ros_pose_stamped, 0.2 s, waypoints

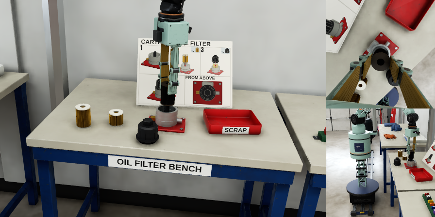R 622 576 166, 1 1 -100, 53 -85 0, 53. Base. Camera 720 -692 618, -8 91 -40, 99 11 4
pose: {position: {x: 0.6225, y: 0.5758, z: 0.1663}, orientation: {x: -0.961, y: -0.276, z: -0.004, w: 0.002}}
gripper: {position: 0.0532}
base: {forward: 0.0000, left: 0.0000, turn_left: 0.000}

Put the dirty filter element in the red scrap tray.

pose: {position: {x: 0.6849, y: 0.5860, z: 0.1918}, orientation: {x: -0.961, y: -0.275, z: 0.000, w: 0.000}}
gripper: {position: 0.0436}
base: {forward: -0.0006, left: 0.0000, turn_left: 0.000}
